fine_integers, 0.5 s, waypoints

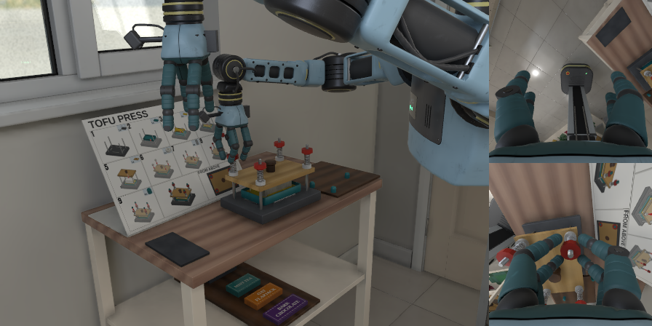R 491 -338 147, 0 0 -100, 64 -77 0, 21, tips 19 -19 131, 19 18 131, -19 19 131, -19 -19 131. L 495 86 347, 0 0 -100, 0 -100 0, 112, tips 19 66 131, 19 -66 131, -19 -66 131, -19 66 131. Base. Camera 335 778 489, 11 -95 -31, -99 -10 -3
49062,-33813,14745,29533,10645,-29,2115,1903,-1892,13099,1857,1843,13076,-1857,1874,13120,-1857,-1892,13074,49520,8633,34683,-31398,4,32,11170,1857,6610,13105,1857,-6607,13105,-1857,-6607,13105,-1857,6614,13102,0,0,0

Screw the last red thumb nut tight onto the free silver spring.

49122,-33830,14791,19620,24515,5,1233,1903,-1392,13099,1857,1443,13076,-1857,1374,13120,-1857,-1492,13075,49519,8656,34680,-31390,3,23,11170,1857,6610,13105,1857,-6607,13105,-1857,-6607,13105,-1857,6614,13102,3,3,-2
